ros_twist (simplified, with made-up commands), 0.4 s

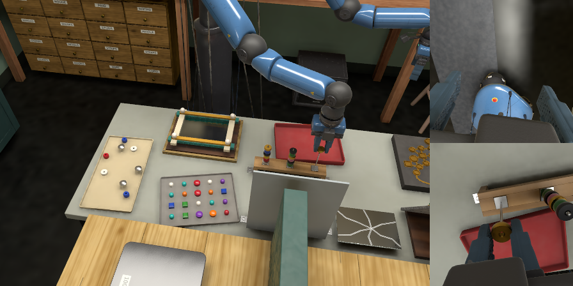R 664 -80 165, 0 0 -100, -66 -75 0, 24. L 546 528 170, 0 0 -100, 57 -82 0, 94. Base. Camera 1187 -816 1078, -58 36 -73, 53 85 0

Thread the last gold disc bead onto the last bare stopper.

right_twist: {linear: {x: -0.001, y: 0.000, z: -0.027}, angular: {x: -0.01, y: -0.02, z: 0.02}}
right_gripper: {position: 0.014}
left_twist: {linear: {x: 0.000, y: 0.000, z: 0.000}, angular: {x: 0.00, y: 0.00, z: 0.00}}
left_gripper: {position: 0.094}
cmd_vel: {linear: {x: 0.000, y: 0.000}, angular: {z: 0.000}}
